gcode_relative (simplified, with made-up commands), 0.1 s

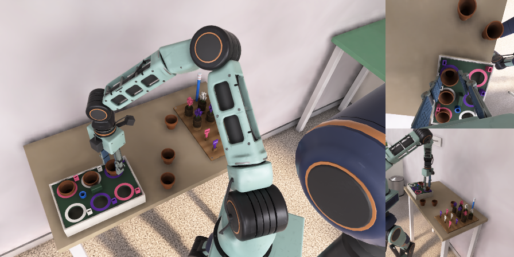R 478 -165 91, 0 0 -100, -94 35 0, 49. Base. Camera 117 355 1018, 13 -63 -77, -96 -28 7

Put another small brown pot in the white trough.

G91 G1 X-0.1 Y-0.1 Z-4.2 A0.0 B0.0 C0.0 S44.2
